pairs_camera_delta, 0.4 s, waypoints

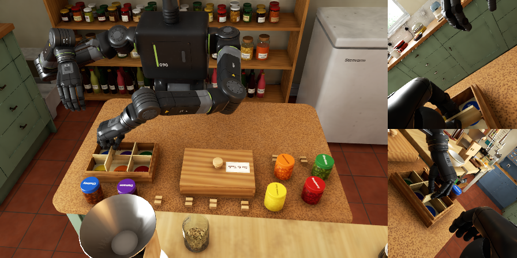R -390 -94 1029, 7 83 55, 27 51 -81, 60, tips 14 9 124, 21 84 125, 4 84 125, -13 85 122, -28 87 109. L -264 57 958, -13 75 65, 99 9 10, 0, tips 15 -40 124, 22 -53 126, 7 -54 125, -10 -43 56, -22 -41 51. Base. Camera 1590, -3 -75 -66

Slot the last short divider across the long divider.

R: position x=+0 y=+0 z=+0 grip=+1 thumb thumb_x=+0 thumb_y=+1 thumb_z=+0 index index_x=+0 index_y=+0 index_z=+0 middle middle_x=+0 middle_y=+0 middle_z=+0 ring ring_x=+0 ring_y=-2 ring_z=+0 little little_x=+0 little_y=+0 little_z=+0 | L: position x=+0 y=+5 z=+4 rotation rx=+0.6 ry=-0.4 rz=-0.1 thumb thumb_x=+8 thumb_y=-28 thumb_z=-13 index index_x=-2 index_y=+14 index_z=-6 middle middle_x=-2 middle_y=+18 middle_z=-11 ring ring_x=+0 ring_y=+0 ring_z=+0 little little_x=+1 little_y=+1 little_z=+1 | base forward=+1 left=+0 turn_left=+0.0
